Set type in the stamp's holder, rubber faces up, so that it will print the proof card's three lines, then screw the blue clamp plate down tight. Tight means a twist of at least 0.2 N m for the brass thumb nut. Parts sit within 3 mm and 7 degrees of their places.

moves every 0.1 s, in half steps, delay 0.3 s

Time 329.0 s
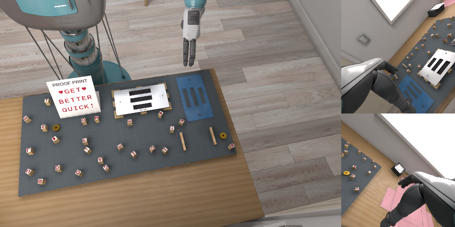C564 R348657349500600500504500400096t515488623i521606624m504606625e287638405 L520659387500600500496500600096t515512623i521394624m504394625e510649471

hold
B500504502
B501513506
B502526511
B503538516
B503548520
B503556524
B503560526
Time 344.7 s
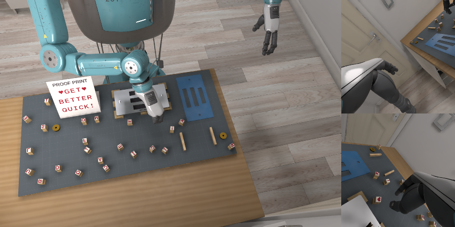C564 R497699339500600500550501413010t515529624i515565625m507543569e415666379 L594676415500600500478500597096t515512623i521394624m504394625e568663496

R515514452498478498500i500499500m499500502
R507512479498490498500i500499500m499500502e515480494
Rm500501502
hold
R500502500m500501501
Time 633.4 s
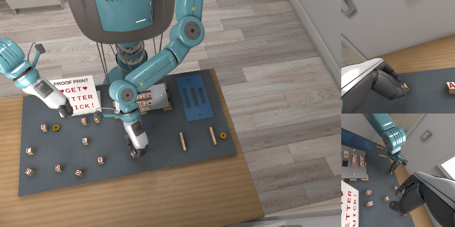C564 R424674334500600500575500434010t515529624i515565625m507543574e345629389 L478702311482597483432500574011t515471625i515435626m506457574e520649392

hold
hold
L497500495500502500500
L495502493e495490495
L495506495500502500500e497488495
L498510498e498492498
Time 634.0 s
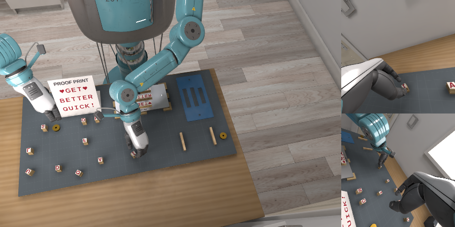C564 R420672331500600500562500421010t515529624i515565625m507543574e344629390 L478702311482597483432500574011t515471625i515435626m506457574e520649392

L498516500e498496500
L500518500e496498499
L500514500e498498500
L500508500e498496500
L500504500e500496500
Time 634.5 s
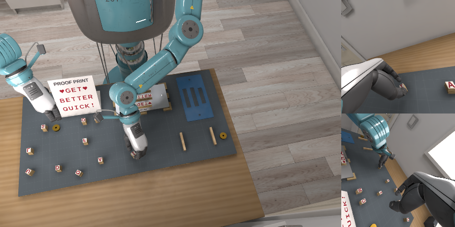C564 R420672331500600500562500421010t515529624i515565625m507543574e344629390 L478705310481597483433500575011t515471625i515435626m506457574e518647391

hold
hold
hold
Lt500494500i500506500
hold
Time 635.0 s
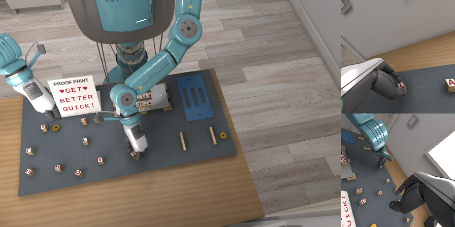C564 R420672331500600500562500421010t515529624i515565625m507543574e344629390 L478707310481597483433500575011t515471625i515435626m506457574e518646391

Lt500494500i501506500
Lt500497499i501504499
Lt500493497i501508497m500500499
Lt501489496i502512495m500500497
L500496500t501488496i502512496
L500488500t502487496m500500497
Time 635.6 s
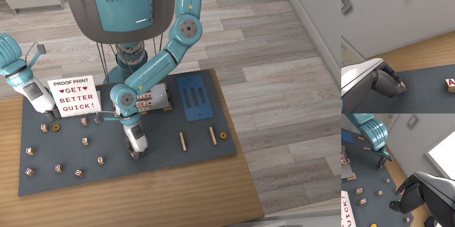C564 R420672331500600500562500421010t515529624i515565625m507543574e344629390 L478707310481597483433500575004t515467625i516440626m506457574e518646391

L500474500m500500497
L500460502i502512496m500500497
L499458518500504500500m500500497
L500466544498512498500m500500497
L499480579496518497500m500500497
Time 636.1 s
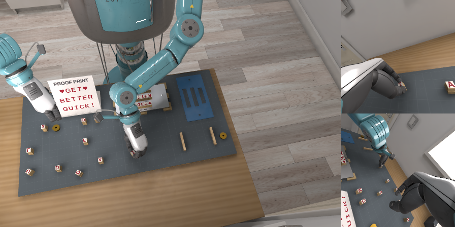C564 R420672331500600500562500421010t515529624i515565625m507543574e344629390 L478703310481597483433500575002t515466624i516441625m506456569e519645391

L498494609495524495500e588518521
L498500629495530495500m500500497e587516527
L497502635495532495500e577516529
L496502637495532495500e564518531
L496504637495532495500m500499499e554516530
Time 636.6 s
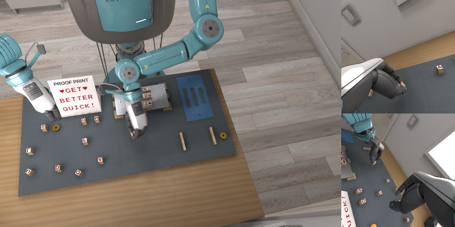C564 R420672331500600500562500421010t515529624i515565625m507543574e344629390 L477697328481596482445505583002t515466624i517441625m506456565e535647393

L497506631494530497500e544516529
L497510619494526497500e532518527
L497516591496520497500e521518521
L498522556498514500500
L500524526
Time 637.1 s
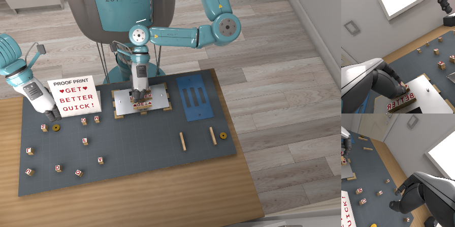C564 R420672331500600500562500421010t515529624i515565625m507543574e344629390 L477697363479596480470513595003t515466624i517441625m506456563e551651401

L499520510
L500512502
hold
hold
hold
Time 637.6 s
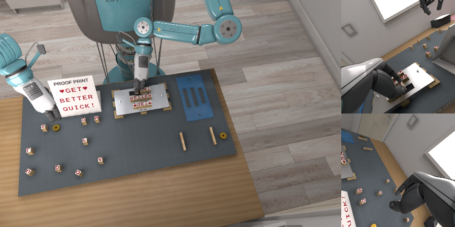C564 R420672331500600500562500421010t515529624i515565625m507543574e344629390 L476702374478596481478515597003t515466624i517441625m506455563e554655405

hold
Lt503488496
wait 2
L500502500500496498500
L504504503500490498500
L504506503500488500500
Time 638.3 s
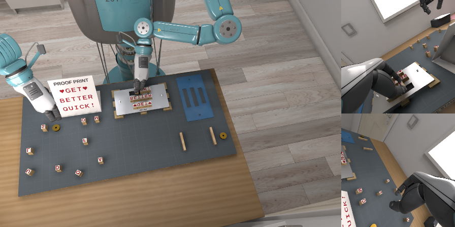C564 R420672331500600500562500421010t515529624i515565625m507543574e344629390 L476702373478596481478514597003t516466624i517441626m506455563e554655405

L504506503
L502504502
L502504502502500500500
L502504502508500501500
L502506498514500502500
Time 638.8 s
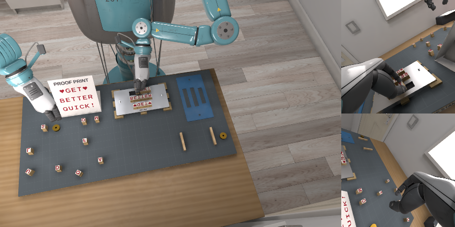C564 R420672331500600500562500421010t515529624i515565625m507543574e344629390 L477703374480596480472515595003t517466624i517441626m506455563e553657405

L503508496516500502500
L503508494514500504500e507490497
L503506496510500503500
L502506498506500501500
L502506498504500501500
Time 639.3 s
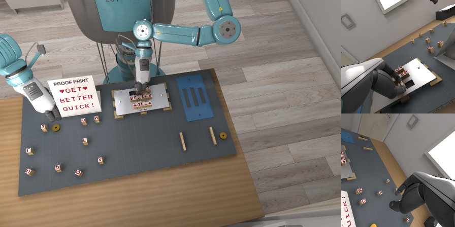C564 R420672331500600500562500421010t515529624i515565625m507543574e344629390 L478705374479597488472505596002t516465624i517441626m506455563e554657406

hold
hold
Lt501491498i501510497
L500500502t500497499i500503499
Lt500501500i500499500
Lt500501500i500499500
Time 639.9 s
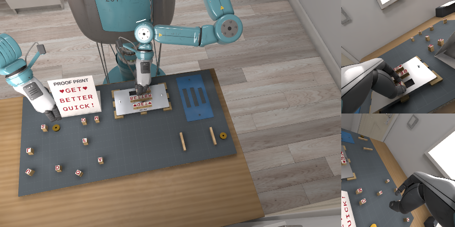C564 R420672331500600500562500421010t515529624i515565625m507543574e344629390 L478706373477597492472501596002t517466624i517441626m506455563e555655406

Lt500502500i500498500
Lt500502500i500498500
Lt500503500i500497500
Lt500502500i500497500m500500502
Li499498500m500501506
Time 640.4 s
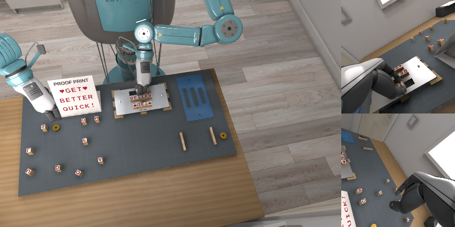C564 R420672331500600500562500421010t515529624i515565625m507543574e344629390 L478706374477597492472501596006t516468624i517439626m506455563e555655406

hold
Li499498500m500500502
Lm500500501
Lm500500501
L500500500i499498500
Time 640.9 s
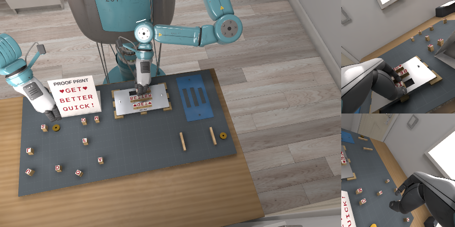C564 R420672331500600500562500421010t515529624i515565625m507543574e344629390 L478706374477597492472501596009t516470624i516436626m506456567e555656406

R500498500
R500496500 L500498500i499498500
R498498498500502500500 L500494500
R490510486502510498500 L500490498i500498500
R478524473505522495500 L500482498i501500500
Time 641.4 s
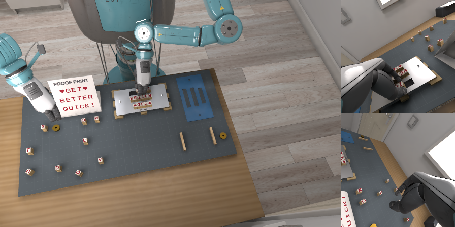C564 R420672331500600500562500421010t515529624i515565625m507543574e344629390 L478706374477597492472501596009t516470624i515436625m506456569e555656406

R461542448505542491500 L502466498t499501500i500501500m500500502
R444554427506558487500 L508452499500502498500
R433562416504568484500 L527448494501506496500m500500502e529462494
R428564411503574482500 L554454490503510494500m500500502e556448506
R428566411501576482500 L585458484503516492500m500500502e587438529
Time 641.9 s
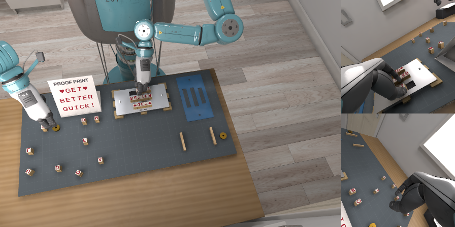C564 R416676325504600502548500412010t515529624i515565625m507543574e344630390 L478701374477597492472501596010t516470624i516434625m507456569e555654405

R432566413498572484500 L606462481503522490500m500500502e604432551
R442564427496562485500 L616462478501524490500m500500502e603426569
R454556443495550489500 L618462479501522490500e593426582
R473538466495530493500 L620462481502522488500
R488522484496514497500 L620462481502524488500
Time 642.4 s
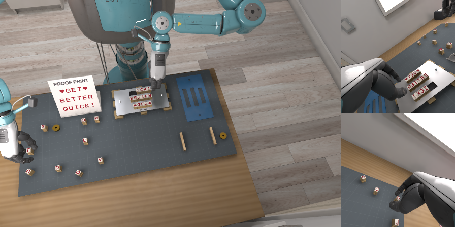C564 R398693302520598498486501401010t515529624i515565625m507543574e349638387 L495690371482598496483501599010t515471624i515435625m507457572e572641410

R497510495 L620464479502524488500
L618464479500522488500
L614464480500522488500
L606466483499522490500
L581474485499516492500
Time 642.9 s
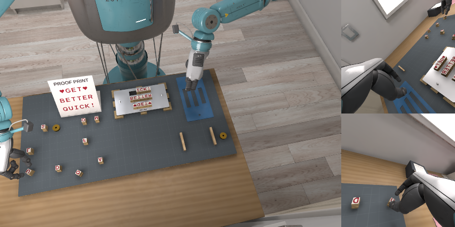C564 R392702294525596490462500407010t515529624i515565625m507543574e354643385 L527680365492600500505500600010t515471624i515435625m507457574e592624432

L554484492499510494500
L525492496
L508498499
hold
hold
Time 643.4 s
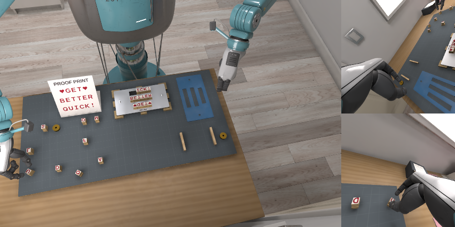C564 R392702294524596490462500407010t515529624i515565625m507543574e354643385 L551672361500600500520500598010t515471624i515435625m507457574e596618446

hold
R500506500
R500514502
R500520502
R498520502
R500516500
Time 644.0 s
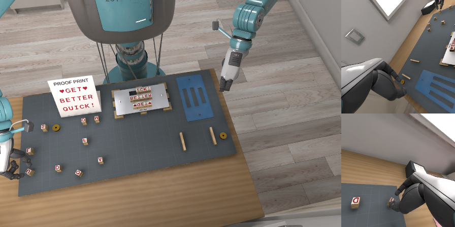C564 R392703294524596490462500407010t515529624i515565625m507543574e354644385 L552672361500600500521500598010t515471624i515435625m507457574e596618446

R500510500
hold
R500502500
hold
hold
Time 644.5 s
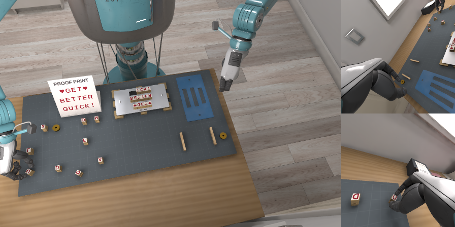C564 R392707294524596490462500407010t515529624i515565625m507543574e355645385 L552672361500600500521500598010t515471624i515435625m507457574e596618446

hold
Rt500505500i501495500
hold
Rt500505500i501495500
Rt500501500i500499500
Rt500505498i500495498m500500499
Rt500509497i501490497m500500497
Rt501512496i502487496
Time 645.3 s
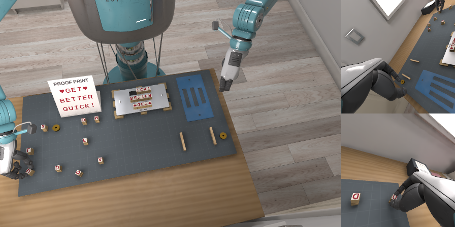C564 R392707294524596490462500407004t516533625i516561626m506543574e355645385 L552672361500600500521500598010t515471624i515435625m507457574e596618446

Ri502488496m500500497
R500496500t501512496i502488496m500500497
R500486500m500500497
R500472500m500500497
R502460500m500500497
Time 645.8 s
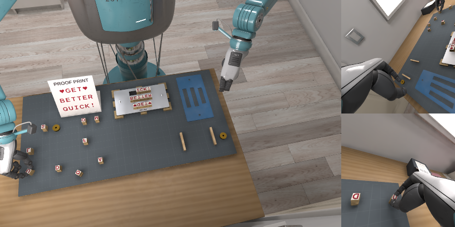C564 R392707294524596490462500407002t515534624i516559625m507543571e355645385 L552672361500600500521500598010t515471624i515435625m507457574e596618446

R515458506500498500500
R538466516500494500500m500500497
R565480528498490502500
R589492539498486502500
R602500549498484502500m500501498
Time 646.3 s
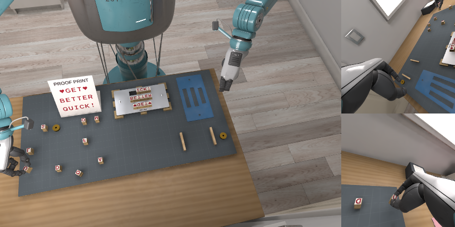C564 R394699295524596490463500407002t515534624i516559625m507544567e353643385 L552672361500600500521500598010t515471624i515435625m507457574e596618446

R603500555496482501500
R598500561496482499500
R594500564496482499500e517516494
R591502568498482500500
R589500569498482502500
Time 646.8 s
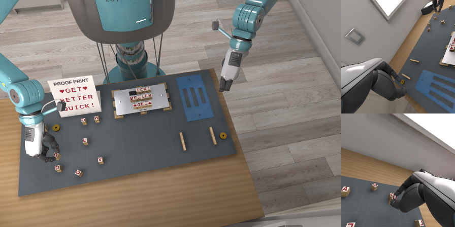C564 R418697307524597490476496403003t515534624i516559625m507545563e356646384 L552672361500600500521500598010t515471624i515435625m507457574e596618446

R584502575496482501500
R580502578496482499500
R577502582498482500500e527524496
R575500586496482499500
R570498589496482499500
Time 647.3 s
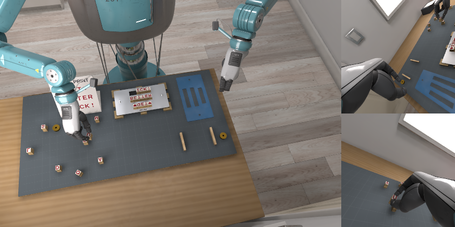C564 R441697325525596490492492401003t515534624i516559625m507545563e362652383 L552672361500600500521500598010t515471624i515435625m507457574e596618446

R565500592496482499500
R561502596498482500500
R558502599498482500500e540532506
R552504599496482499500e541532508
R545506593496484499500e539534512
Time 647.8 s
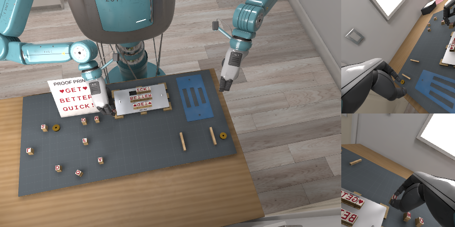C564 R460697349527596491508489401003t515534624i516559625m507545563e370660383 L552672361500600500521500598010t515471624i515435625m507457574e596618446

R534514574498488500500e530530516
R520520545500492500500e516520514
R509522522e505510511
R503518507
R502512500
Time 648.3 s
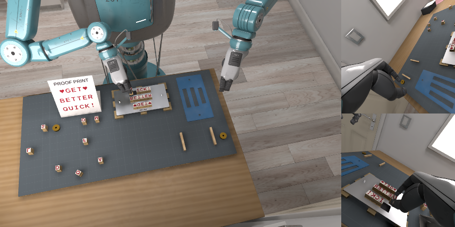C564 R471699371529596492521486403003t515534624i516559625m507545563e380669386 L552672361500600500521500598010t515471624i515435625m507457574e596618446

R500506500
hold
hold
hold
hold
R502500500500502500500
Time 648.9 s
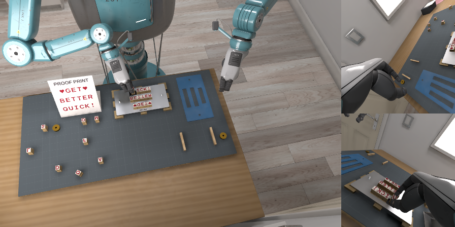C564 R472702373528596493522486403003t515534624i516559625m507545563e381671388 L552672361500600500521500598010t515471624i515435625m507457574e596618446

R504504501498506498500
R506506501498506498500
R504506501
R502504502500502500500
R501504504502502500500
R502504502508500501500
R503504496514500502500
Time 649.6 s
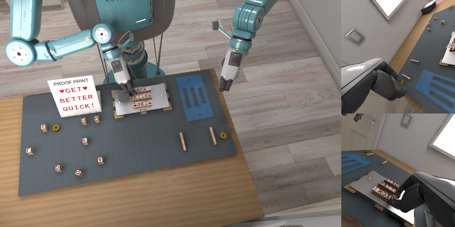C564 R473703373529595491518485403003t515534624i516559625m507545563e382672389 L552672361500600500521500598010t515471624i515435625m507457574e596618446

R503506494516500504500
R503508494514500504500
R503508496512500502500
R502506498
R502504498t502511497
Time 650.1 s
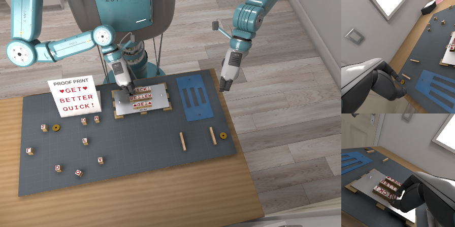C564 R473704373528596499518494402003t515534624i516559625m507545563e383672388 L552672361500600500521500598010t515471624i515435625m507457574e596618446

hold
hold
hold
Rt501506498i501494498
R500500502t500500499i500499500
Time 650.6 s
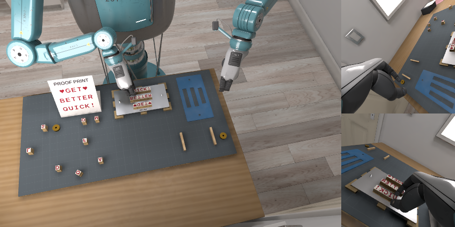C564 R474706373527596504518499402003t515534624i516559625m507545563e384672388 L552672361500600500521500598010t515471624i515435625m507457574e596618446

Rt500499500i500501500
Rt500499500i500502500
Rt500498500i500502499
Rt500497500i499503500
hold
Rm500499503
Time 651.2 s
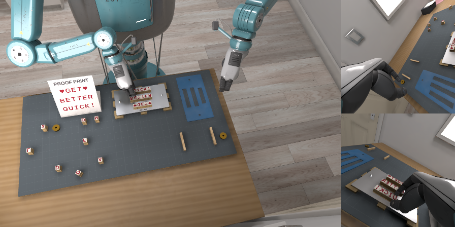C564 R474706373527596504518499402006t515532624i516561625m507545563e384672388 L552672361500600500521500598010t515471624i515435625m507457574e596618446

Ri500501500m500499505
Ri500501500
Ri500501500
R500498500m500500502
Ri500502500
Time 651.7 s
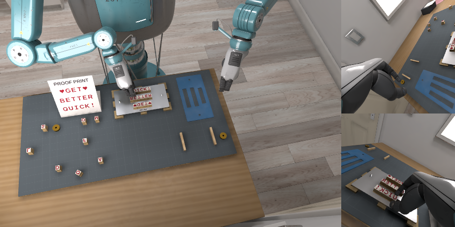C564 R474706373527596504518499402009t515529624i515563625m507543567e384672388 L552672361500600500521500598010t515471624i515435625m507457574e596618446

R500496500i500501500
R500494500m500500502
R500492498
R499484496500498502500m499500502
R497474492500496502500m499500502e499484482
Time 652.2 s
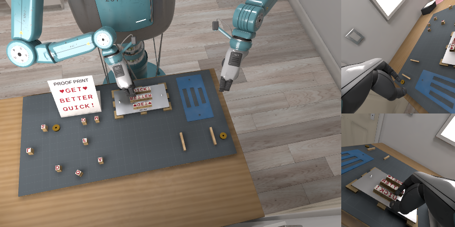C564 R474705373527596504518499402010t515529624i515565625m507543569e384672388 L552672361500600500521500598010t515471624i515435625m507457574e596618446

R488472472500490502500m500500502
R472482441499480506500m500500502
R456492413499470508500m500500502
R447496393499464510500
R444498385497462510500
